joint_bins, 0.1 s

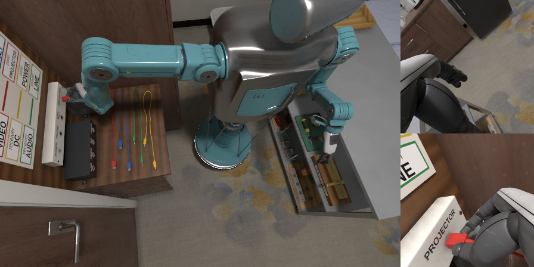R joints 9 108 -100 93 44 -51 -115, -97 -807 184, -2 -87 -49, -100 4 -3, 6, tips 14 32 124, 15 61 125, 7 45 63. L joints -7 18 -4 144 10 -96 17, 336 239 127, -6 0 -100, -100 0 6, 96, tips 15 12 123, 21 -106 124, 4 -106 125. Torso joints 366. Base. Camera 466 -368 994, -33 12 -94, 21 98 5

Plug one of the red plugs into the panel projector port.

128 128 128 128 128 128 128 0 126 121 133 126 135 133 128 128 128 128 128 128 128 128 128 128 255 128 128 128 128 128 128 128 128 128 128 128 128 128
